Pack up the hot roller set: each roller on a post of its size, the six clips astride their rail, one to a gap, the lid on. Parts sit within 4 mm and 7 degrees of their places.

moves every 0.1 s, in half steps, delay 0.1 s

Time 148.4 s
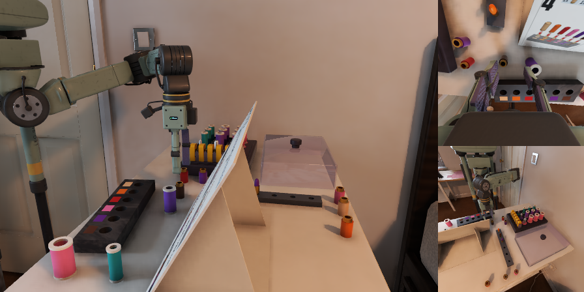C516 R473567439500600500493500400051e435512523

R483510444500508500500
R487506461498506499500
R491504477
R495502490
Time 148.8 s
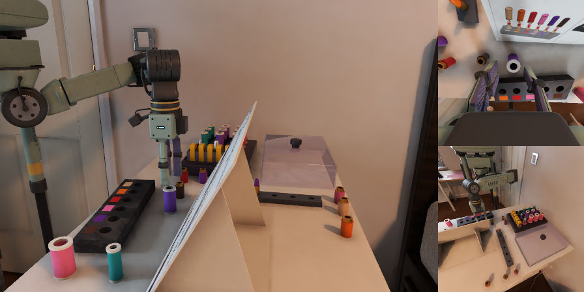C516 R469569429500600500488500401051e441513514

hold
hold
hold
hold
R504510500500502500500
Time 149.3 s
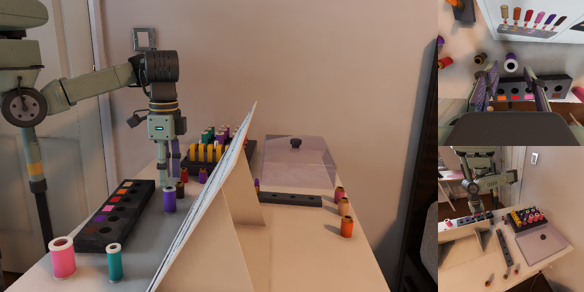C516 R468569427500600500488500401051e441513513

R507524498
R504536500499502502500
R500542500e504516501
R500534500
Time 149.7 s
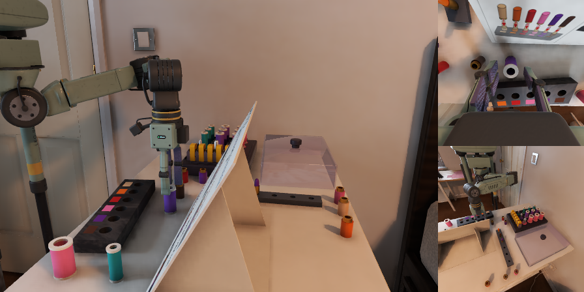C516 R469575427499600500486499401051e442516513

R500520500501500498471
R500510500
R500506500
hold
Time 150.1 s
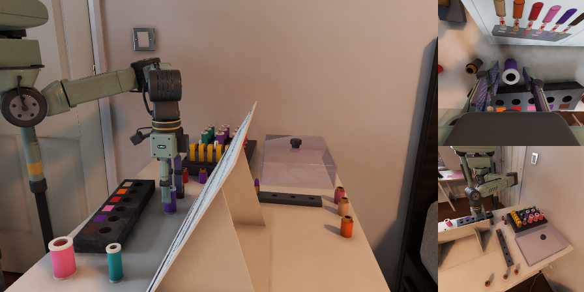C516 R469579427500600500486500401044e442518513

hold
hold
hold
hold
